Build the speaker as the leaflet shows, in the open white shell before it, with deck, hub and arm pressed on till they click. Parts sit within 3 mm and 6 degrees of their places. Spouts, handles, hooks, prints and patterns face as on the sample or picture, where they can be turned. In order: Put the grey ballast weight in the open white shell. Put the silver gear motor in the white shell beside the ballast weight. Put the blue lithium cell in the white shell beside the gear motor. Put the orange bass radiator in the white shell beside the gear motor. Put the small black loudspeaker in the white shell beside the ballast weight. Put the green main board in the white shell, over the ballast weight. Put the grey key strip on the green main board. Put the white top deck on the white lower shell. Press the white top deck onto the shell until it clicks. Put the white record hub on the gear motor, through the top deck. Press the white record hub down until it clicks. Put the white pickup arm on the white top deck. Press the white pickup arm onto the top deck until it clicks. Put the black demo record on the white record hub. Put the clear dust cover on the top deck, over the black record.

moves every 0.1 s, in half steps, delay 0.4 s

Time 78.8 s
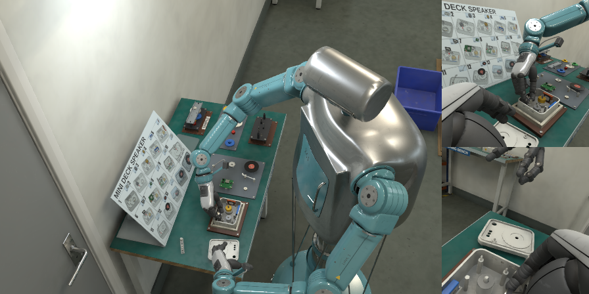C549 R476885507540591489474499403005t515533624i516560625m507545563e506810580 L491862450552567553571500430096t515512623i521394624m504394625e551820399

Rt501505499i501495499
Rt500499500i500501500
Rt500499500i500501500
Rt500498500i500502500
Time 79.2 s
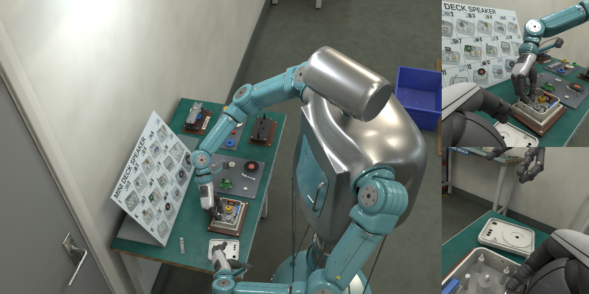C549 R476885507540591489474499403005t515533624i516560625m507545563e506811580 L491862450552567553571500430096t515512623i521394624m504394625e551820399

Rt500498500
Rt500496500i499505500m500500502
Rt500496500m500501504
Rt500498500i500503499m499499505
